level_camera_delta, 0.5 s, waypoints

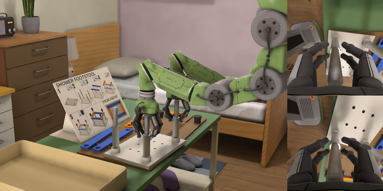R 149 604 1688, 0 100 -1, -97 0 23, 32, tips 18 -24 147, 18 24 147, -18 24 146, -18 -24 147. L 17 600 1482, 0 100 -1, -89 0 46, 32, tips 18 24 147, 18 -24 146, -18 -24 147, -18 24 147. Base. Camera 741, 0 29 96, 100 -1 0

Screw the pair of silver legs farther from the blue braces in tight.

R500500500500377500499t500500500i500500500m500500500r500500500 L500500500500377500499t500500500i500500500m500501500r500500500 B500500500
